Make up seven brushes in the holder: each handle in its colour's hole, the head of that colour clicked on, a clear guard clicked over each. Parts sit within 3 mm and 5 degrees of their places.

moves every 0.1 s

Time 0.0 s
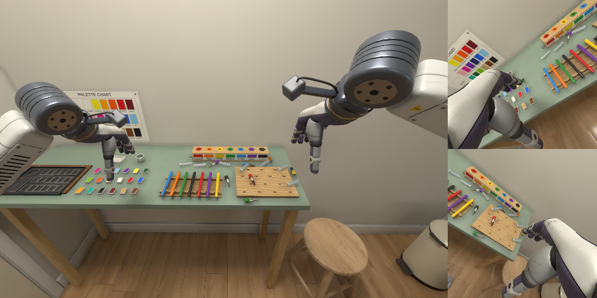C533 R547560340500600500501500600096t515488623i521606624m504606625r487607622l472604602e619542287 L429578354500600500499500400096t515512623i521394624m504394625r488393622l472396602e377575282

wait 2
R498501500500500501500
R495502499499499503500
R491504499498499506500
R488506499497499508500e501501499
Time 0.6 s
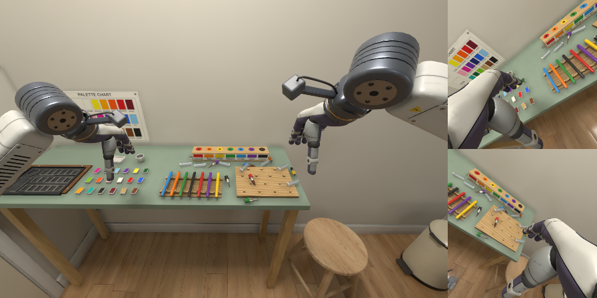C533 R545561340496600499500501600096t515488623i521606624m504606625r487607622l472604602e619543288 L429578354500600500499500400096t515512623i521394624m504394625r488393622l472396602e377575282

R484507498496499510500e501503500
R481507497494498513500e501504500
R477507497493498515500e501506501
R475507496492499518500e500504500
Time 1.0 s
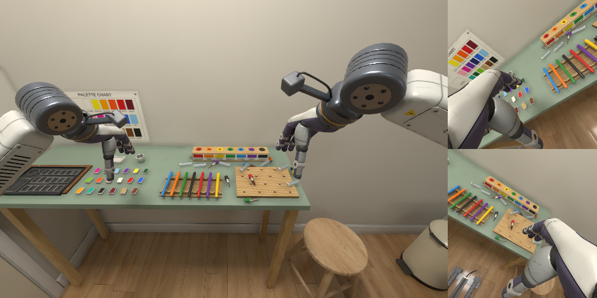C533 R536564339479597491497509600096t515488623i521606624m504606625r487607622l472604602e620545288 L429578354500600500499500400096t515512623i521394624m504394625r488393622l472396602e377575282

R472506494491500520500e501507500
R471504493490501522500e501508500
R469500493488501524500e500508501
R468497493486502527500e502508499
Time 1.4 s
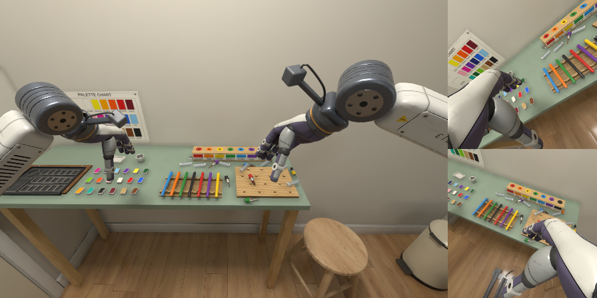C533 R523565335451584477493522597096t515488623i521606624m504606625r487607622l472604602e620547288 L429578354500600500499500400096t515512623i521394624m504394625r488393622l472396602e377575282

R468493494484504529500e502509499
R470488496482506531500e502511499
R472483499479508532500e501511500
R476478503477509534500e503511498
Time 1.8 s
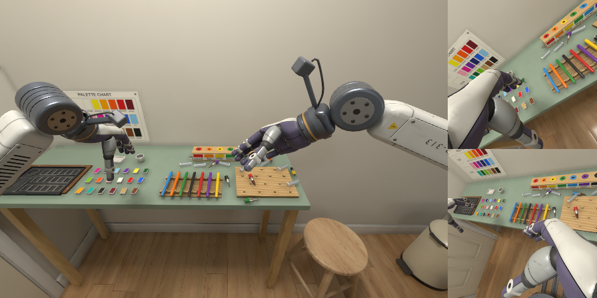C533 R509559333419548465486542590096t515488623i521606624m504606625r487607622l472604602e620551288 L429578354500600500499500400096t515512623i521394624m504394625r488393622l472396602e377575282

R480474509475511536500e501510499
R487470516473513537500e503513498
R495468523471515537500e501514498
R504469530470516538500e502512498
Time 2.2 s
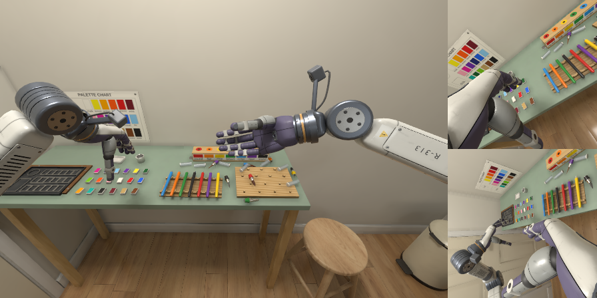C533 R502545339404488475473563573096t515488623i521606624m504606625r487607622l472604602e621557287 L429579354500600500499500400096t515512623i521394624m504394625r488393622l472396602e377575282

R513472538468518539500e502511498
R523477547465520540500e503511497
R533484553464521541500e500512499
R543494556464523541500
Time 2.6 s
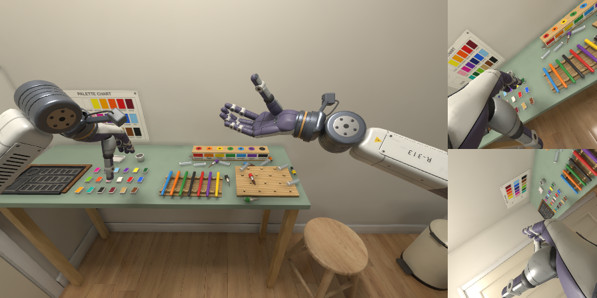C533 R512532360427435520450571549096t515488623i521606624m504606625r487607622l472604602e622560287 L429578354500600500499500400096t515512623i521394624m504394625r488393622l472396602e377575282

R552509557463525541500
R560524556461526541500
R566539552460528541500e502511497
R570553545459530541500e501510498
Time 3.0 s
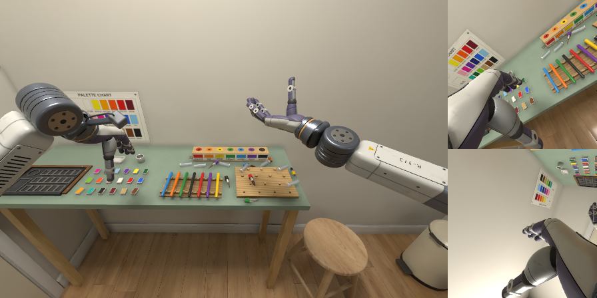C533 R538541385486435575426557536096t515488623i521606624m504606625r487607622l472604602e622565286 L429578354500600500499500400096t515512623i521394624m504394625r488393622l472396602e377575282

R568564533459530540500
R560564520462528538500
R548560509464525536500
R535551502467521535500
